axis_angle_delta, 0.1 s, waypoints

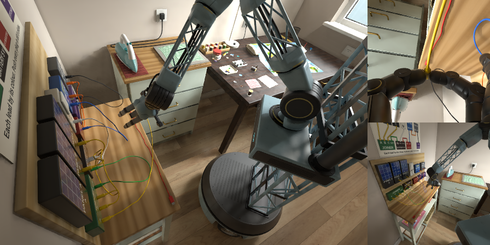R 700 180 870, 50 -30 -81, 50 87 -1, 4, tips 0 -16 158, 30 96 175, 0 11 161, -30 95 176. Base. Camera 335 702 1519, 18 -64 -75, -92 -37 10

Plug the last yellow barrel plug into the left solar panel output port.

position: -6.4 5.6 4.3; rotation: -0.31 0.07 0.95 17.4; gripper: 0.0; thumb: 0.0 1.4 -0.8; index: 0.0 -0.2 0.1; middle: 0.0 -2.1 -1.4; ring: 0.0 0.0 0.1
base: 0.0 0.0 0.0
